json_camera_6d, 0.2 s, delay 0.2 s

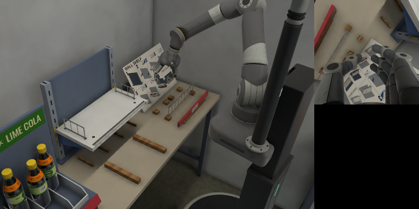R 30 -145 1765, -31 78 55, -95 -22 -22, 22, tips 0 -24 176, 30 22 178, 0 22 178, -30 22 179. Base. Camera 1159, 3 -81 -59
{"arm": {"position": [0.030, -0.145, 1.765], "rotation": [0.047, 0.590, -0.806, -0.949, -0.225, -0.220], "gripper": 0.022, "thumb": [0.000, -0.024, 0.176], "index": [0.030, 0.022, 0.178], "middle": [0.000, 0.022, 0.178], "ring": [-0.030, 0.022, 0.179]}, "base": [0.000, 0.000, 0.000]}

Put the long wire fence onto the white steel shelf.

{"arm": {"position": [0.088, -0.130, 1.816], "rotation": [-0.247, 0.565, -0.787, -0.925, -0.379, 0.018], "gripper": 0.023, "thumb": [0.000, -0.024, 0.176], "index": [0.030, 0.022, 0.178], "middle": [0.000, 0.022, 0.178], "ring": [-0.030, 0.022, 0.178]}, "base": [0.000, 0.000, 0.000]}
